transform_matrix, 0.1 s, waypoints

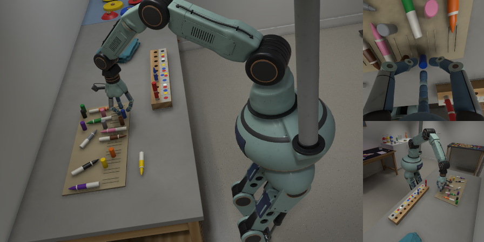R 535 -279 834, 0 0 -100, -63 -78 0, 28, tips 0 -22 146, 19 11 146, -19 11 147. Base. Camera 222 915 1720, 5 -77 -64, -99 5 -13
matrix: 0.780 -0.626 -0.002 0.535 -0.626 -0.780 0.000 -0.279 -0.002 0.001 -1.000 0.834; gripper: 0.028; thumb: 0.000 -0.022 0.146; index: 0.019 0.011 0.146; middle: -0.019 0.011 0.147
base: 0.000 0.000 0.000

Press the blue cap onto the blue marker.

matrix: 0.777 -0.630 0.000 0.535 -0.630 -0.777 -0.008 -0.279 0.005 0.006 -1.000 0.825; gripper: 0.018; thumb: 0.000 -0.018 0.146; index: 0.015 0.009 0.146; middle: -0.014 0.008 0.146
